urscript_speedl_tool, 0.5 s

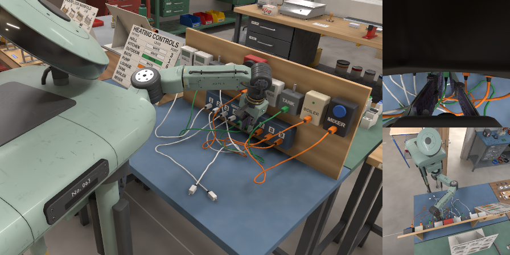R 243 621 1040, 2 94 34, 68 24 -69, 14. Base. Camera 1558, 3 52 85, 100 -5 0

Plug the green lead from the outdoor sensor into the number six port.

speedl(in_tool([0.013, 0.001, 0.004, 0.01, -0.01, -0.01]), a=5)
rq_move(255)
set_base([0.000, 0.000, 0.000])
